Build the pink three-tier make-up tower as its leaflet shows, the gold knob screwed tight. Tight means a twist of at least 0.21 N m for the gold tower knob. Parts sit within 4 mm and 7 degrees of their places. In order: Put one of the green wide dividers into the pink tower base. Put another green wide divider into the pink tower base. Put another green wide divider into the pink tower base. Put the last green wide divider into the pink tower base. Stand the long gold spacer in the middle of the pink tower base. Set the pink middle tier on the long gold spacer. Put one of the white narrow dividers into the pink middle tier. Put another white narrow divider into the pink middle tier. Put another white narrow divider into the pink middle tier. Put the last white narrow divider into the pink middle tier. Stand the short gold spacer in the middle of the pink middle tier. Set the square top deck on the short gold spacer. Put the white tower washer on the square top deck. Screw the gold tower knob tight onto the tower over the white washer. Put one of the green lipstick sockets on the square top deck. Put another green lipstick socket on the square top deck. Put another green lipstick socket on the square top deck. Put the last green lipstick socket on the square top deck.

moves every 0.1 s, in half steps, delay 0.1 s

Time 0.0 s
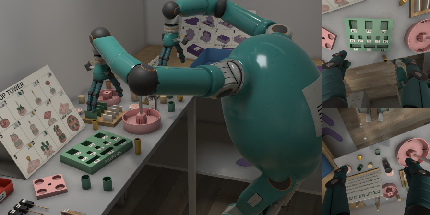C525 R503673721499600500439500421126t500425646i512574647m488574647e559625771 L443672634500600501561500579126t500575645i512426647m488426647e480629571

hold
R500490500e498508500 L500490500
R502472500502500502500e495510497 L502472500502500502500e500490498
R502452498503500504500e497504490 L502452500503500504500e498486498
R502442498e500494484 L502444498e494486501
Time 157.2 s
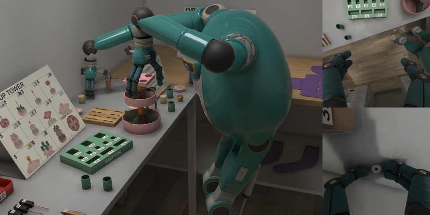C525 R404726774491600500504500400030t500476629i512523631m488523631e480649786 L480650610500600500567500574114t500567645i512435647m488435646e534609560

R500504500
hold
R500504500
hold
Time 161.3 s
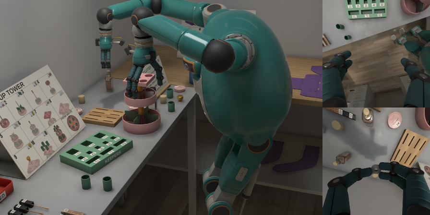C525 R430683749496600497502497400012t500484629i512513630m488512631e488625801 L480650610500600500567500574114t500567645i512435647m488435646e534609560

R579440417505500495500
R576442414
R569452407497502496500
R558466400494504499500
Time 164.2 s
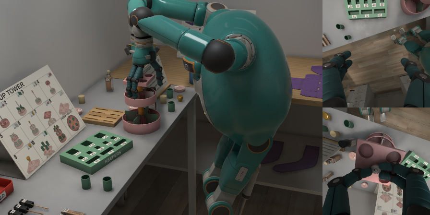C525 R470671687495600506497506400012t500484629i512513630m488512631e473613759 L480650610500600500567500574114t500567645i512435647m488435646e534609560

R500510500
R500508500
hold
R500502500
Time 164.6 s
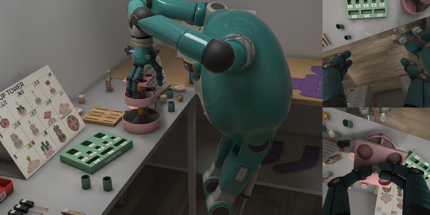C525 R470673687495600506497506400012t500483629i512513630m488512631e473614759 L480650610500600500567500574114t500567645i512435647m488435646e534609560

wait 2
Rt500502499i500498499m500498499 Lt500491500i500508500m500508500
Rt500501500i500499500m500499500 Lt500487500i500512500m500512500
Rt500499500i500501500m500501500 Li500512500m500512500
Rt500497500i500503500m500503500 Lt500492500i500512500m500512500
Rt500495500i500505500m500505500 Lt500495500i500512500m500512500
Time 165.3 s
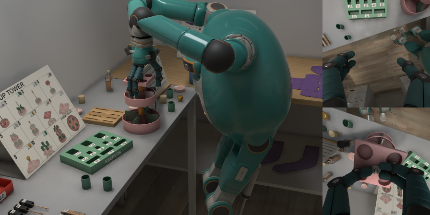C525 R470673687495600506497506400012t500483629i512513630m488512631e473614759 L480650610500600500567500574094t500556645i512445646m488445646e534609560

Rt500492500i500509500m500510500 Lt500496500i500512500m500512500
Rt500495500i500510501m500509500 Lt500495500i500512500m500512500
Ri500510501 Lt500492500i500512500m500512500
Ri500508501 Lt500491500i500512500m500512500
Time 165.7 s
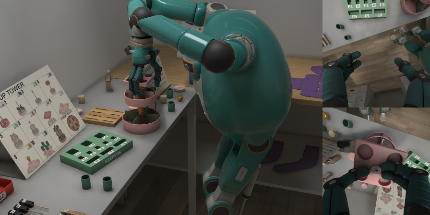C525 R470673687495600506497506400026t500477629i512520630m488520631e473615759 L480650610500600500567500574075t500551645i512458646m488458646e534609560

Ri500506501 Lt500490500i500505500m500505500
Lt500491500i500505500m500505500
Ri500502501 Lt500488500
Ri500501501 Lt500496500i500505500m500505500
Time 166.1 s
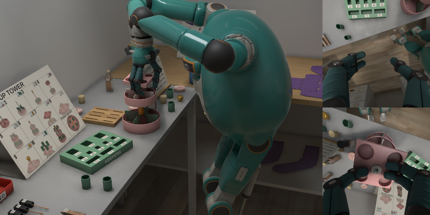C525 R470673687495600506497506400032t500476629i512526630m488523630e473615759 L480650610500600500567500574055t500540645i512468647m488468647e534609560

Ri500500501 Li500502500m500502500
Ri500502501 Lt500498500i500502500m500502500
Rt500502499i500499500m500498499 Lt500488498i500507498m500507498
Rt500504498i500497499m500497499 Lt500498500i500500499m500499500
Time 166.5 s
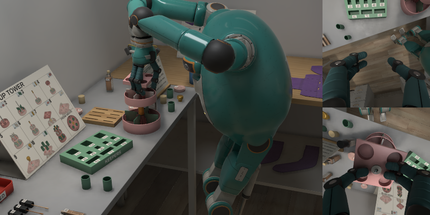C525 R470673687495600506497506400032t500476629i512526630m488523631e473615759 L480650610500600500567500574047t500535645i512471647m488471647e534609560

Rt500505498i500496499m500496499 Lt500499500i500498500
Rm500497499 Lm500496501
Rt500497502i500498502m500502501
hold
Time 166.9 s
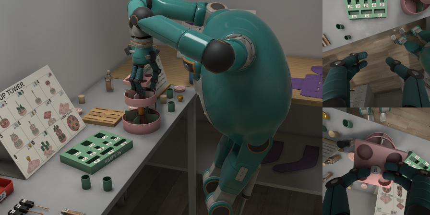C525 R470673687495600506497506400024t500480628i512523629m488520630e473615759 L480650610500600500567500574042t500531645i512471646m488471646e534609560

hold
Ri500500501 L503496510500494500500
Rt500499500m500501500 L511490531502484500500
R500492502 L515486562504468499500
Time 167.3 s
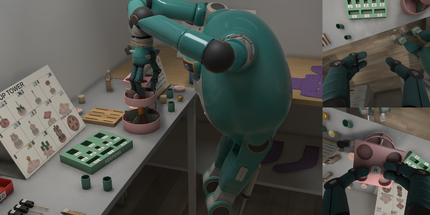C525 R470673687495600506497506400029t500476630i512522631m488522631e473614759 L481650610500600500566500576043t500531645i512471646m488471647e533609560

R500470502 L516490593504450497500
R501450510e509468509 L513494615504436497500
R507440531500500498500e513462530 L511500626504428497500
R511446561497500496500 L513504629502426498500e397486568
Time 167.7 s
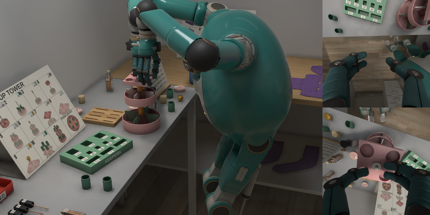C525 R470667688495600506497506400030t500476630i512523631m488523631e474611759 L484648628500600502537498593043t500531645i512471646m488471647e521609565

R512466593497500496500 L514508631497426496500e397476584
R509478616497500496500 L512508632496428499500e402470602
R507486624 L511516630496430499500e412470612
R503488625499500496500 L515522627494432501500
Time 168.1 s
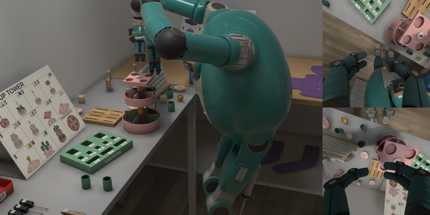C525 R472658706497600504498504400030t500476630i512523631m488523631e479607778 L487649656501600501485499599043t500531645i512471646m488471647e499604583

R502480621498500498500 L517524625494434501500
R504480621 L521532624498436500500
R506482622498500498500 L522540620502440500500
R508484622496500499500e599498592 L523548616506442499500
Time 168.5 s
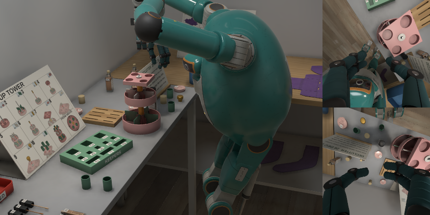C525 R472655729498600503498502400030t500476630i512523631m488523631e493608803 L490654680501600497445503584043t500531645i512471646m488471647e484599610

R510486622496502499500e609492583 L527556611508440497500
R514488619498502498500 L530564607508438497500
R513488613500500498500 L533572600506438497500
R511490598 L534578594504436497500
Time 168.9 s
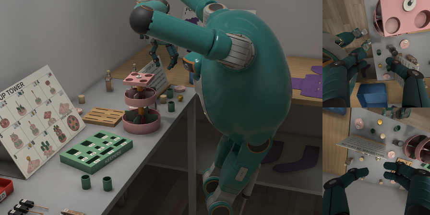C525 R475652758499600499497499400030t500476630i512523631m488523631e515608821 L496667707503600502412502547043t500531645i512471646m488471647e479600633

R505494574502500498500 L536580592502432498500e508518606
R503498548 L540584589500430500500
R501500522 L539586585496430501500
L538588581496430503500
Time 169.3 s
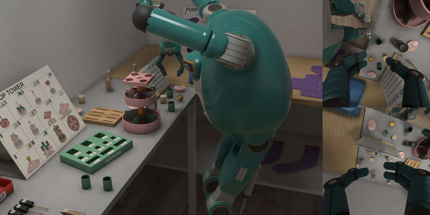C525 R476650775500600500497500400030t500476630i512523631m488523631e529607826 L504684727503600504400503500043t500531645i512471646m488471647e481604657

L534588576496434503500
L526580563496444503500
L512562543498464502500
L504542526500480502500
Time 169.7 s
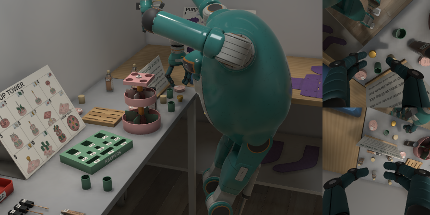C525 R476650776500600500497500400030t500476630i512523631m488523631e530607826 L511703743501600500411501455043t500531645i512471646m488471647e488614679

L500520510
L500506502500498500500
L500500500
hold
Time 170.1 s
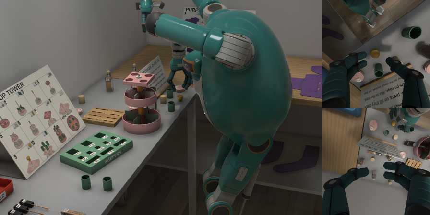C525 R476650776500600500497500400030t500476630i512523631m488523631e530607826 L512708747500600500415500447043t500531645i512471646m488471647e490617683

hold
L498514502
L499530504
L501538504
L500538502
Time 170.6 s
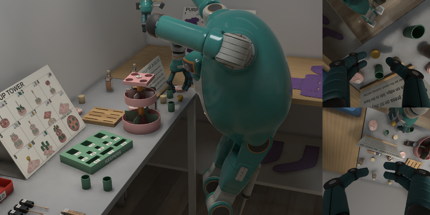C525 R476650776500600500497500400030t500476630i512523631m488523631e530607826 L511710747500600500415500447043t500531645i512471646m488471647e491620684

L500534502
L502528500
L500514500
hold
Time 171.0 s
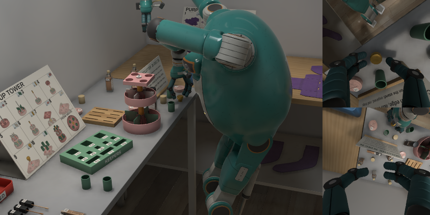C525 R476650776500600500497500400030t500476630i512523631m488523631e530607826 L512719748500600500415500447043t500531645i512471646m488471647e491624685

L500500500
hold
Lt500497500i500504500m500504500
Lt500496500m500505500
Lt500496500i500504500
Lt500496500i500504500m500505500
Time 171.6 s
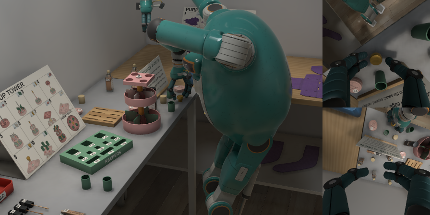C525 R476650776500600500497500400030t500476630i512523631m488523631e530607826 L511719748500600500415500447039t500529645i512473646m488473647e491624686

Lt500496500i500504500m500505500
Lt500496500i500504500m500505500
Lt500496500i500504500m500505500
Lt500496500i500504500m500505500
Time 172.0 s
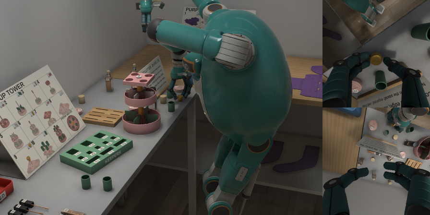C525 R476650776500600500497500400030t500476630i512523631m488523631e530607826 L512719748500600500415500447029t500524645i512477646m488479647e491624686

Lt500496500i500504500m500505500
Lt500496500i500504500m500505500
Lt500501500i500504500m500500499
Lt500498499i500501500m500502499
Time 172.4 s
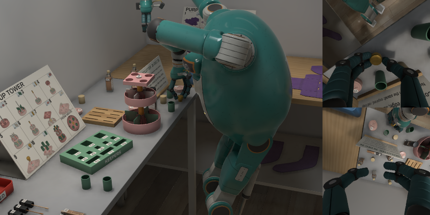C525 R476650776500600500497500400030t500476630i512523631m488523631e530607826 L511719748500600500415500447022t500521646i512481646m488483647e491624686

Lt500493498i500504499m500506498
Lt500487496i500506498m500509498
L500496500t500490497m500507498
L497474496m500507498
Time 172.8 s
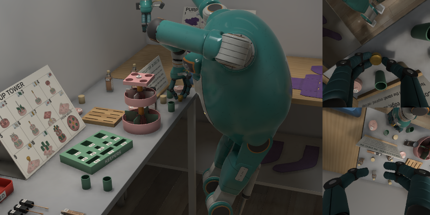C525 R476650776500600500497500400030t500476630i512523631m488523631e530607826 L511719748500600500415500447020t500520645i512482647m488483647e491624686

L495446493i500507497m500508497
L488418486500498500500
L480400475500496500500
L470390464498494500500t500491497i500507498
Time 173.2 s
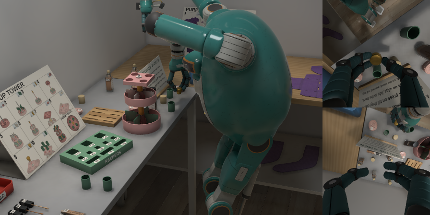C525 R476650776500600500497500400030t500476630i512523631m488523631e530607826 L510706745500600500416500446020t500520645i512482646m488484646e490617682

L463388455498492498500t500489496i500508498m500509497
L455396444497490496500t500488496m500510497
L448402435499486496500i500509497
L444412425502480498500
